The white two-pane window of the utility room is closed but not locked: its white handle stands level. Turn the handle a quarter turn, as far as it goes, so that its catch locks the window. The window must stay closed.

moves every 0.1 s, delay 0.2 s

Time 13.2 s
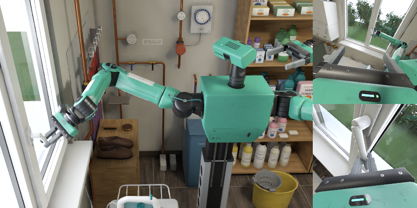C532 R393712506428548450432464564017e442694625 L614635540407519470469499595110e716694524

R495510482481500497500
R494508481481500497500
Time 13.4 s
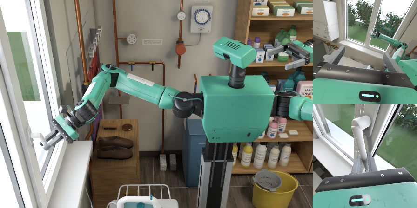C532 R393713503428540444432473568017e442696626 L614635540407519470469499595110e716694524

R494506481480500498500
R494505481481500498500
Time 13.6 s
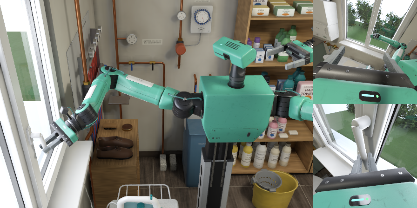C532 R393714500428533438432484571017e441700626 L614635541407519470469499595110e716694524

R494504483484499498500
R494503486488499498500
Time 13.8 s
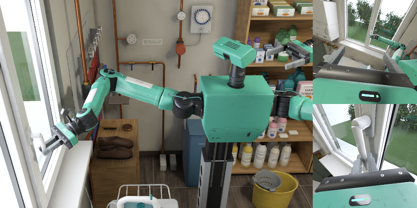C532 R393714497428524435432494573017e440703625 L614635541407519470469499595110e716694524

R494502488491500498500
R494502489492500498500
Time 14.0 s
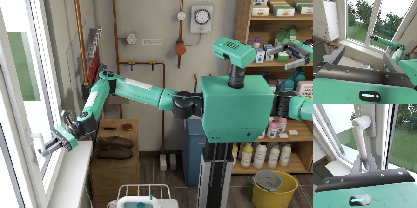C532 R393714495429518432431501572017e440705625 L614635541407519470469499595110e716694524

hold
hold
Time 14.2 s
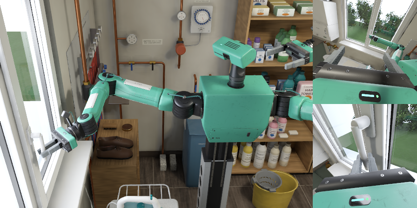C532 R393713495429515432431505573018e439707624 L614635541407519470469499595110e716694523

hold
R495502490498499499500
